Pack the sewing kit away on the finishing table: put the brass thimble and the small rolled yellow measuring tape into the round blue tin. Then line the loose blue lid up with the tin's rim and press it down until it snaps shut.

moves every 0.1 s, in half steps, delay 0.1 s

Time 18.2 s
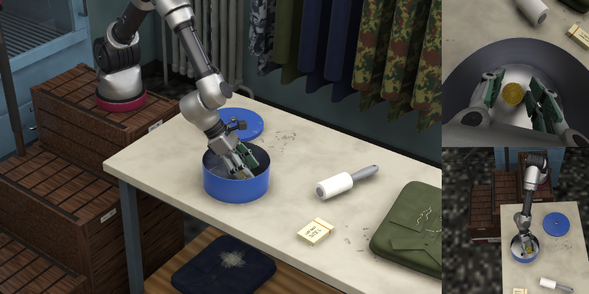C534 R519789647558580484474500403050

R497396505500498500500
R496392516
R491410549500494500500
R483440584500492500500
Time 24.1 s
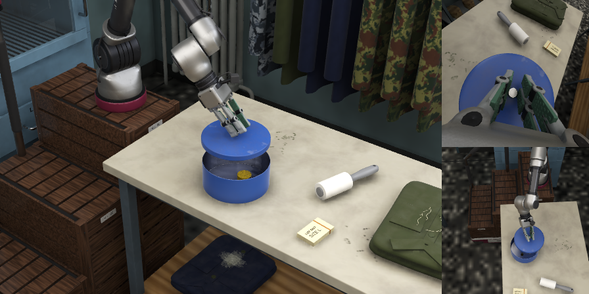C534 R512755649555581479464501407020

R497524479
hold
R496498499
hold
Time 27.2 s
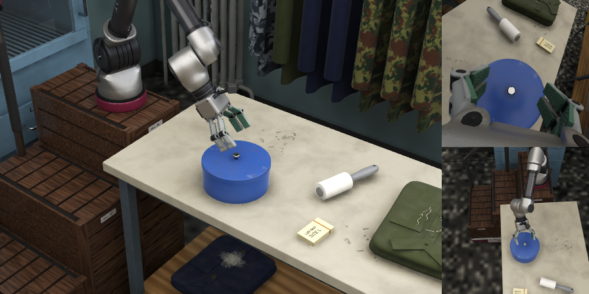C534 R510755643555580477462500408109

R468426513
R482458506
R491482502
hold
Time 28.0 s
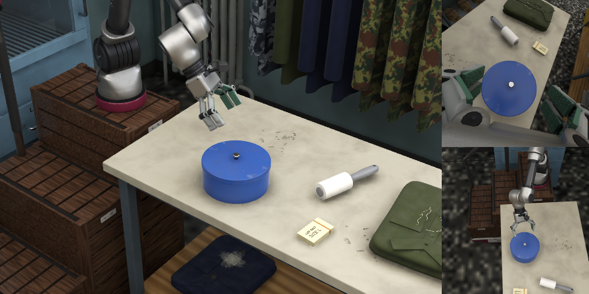C534 R504743646555580477462500408112

hold
hold
hold
hold
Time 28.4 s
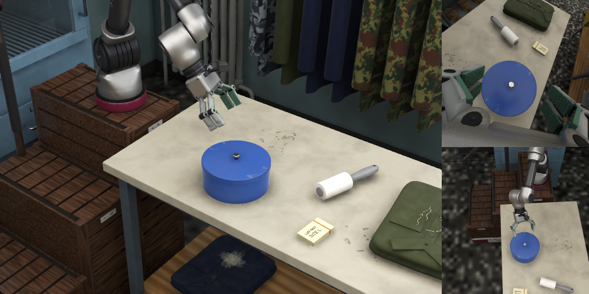C534 R504743646555580477462500408112

done
